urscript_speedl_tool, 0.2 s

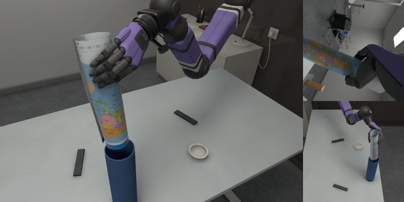R -110 261 453, -84 51 -17, 17 -5 -98, 47, tips 14 16 122, 20 79 123, 4 78 123, -13 79 119, -28 80 107. Base. Camera 807, 1 59 81, 100 -1 0

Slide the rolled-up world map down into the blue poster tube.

speedl(in_tool([0.002, 0.000, 0.001, 0.00, 0.00, 0.00]), a=5)
rq_move(130)
set_thumb([0.007, -0.003, 0.001])
set_index([0.006, 0.001, 0.000])
set_middle([0.000, 0.000, 0.000])
set_ring([0.000, 0.000, 0.000])
set_little([0.000, 0.000, 0.000])
set_base([0.000, 0.000, 0.00])
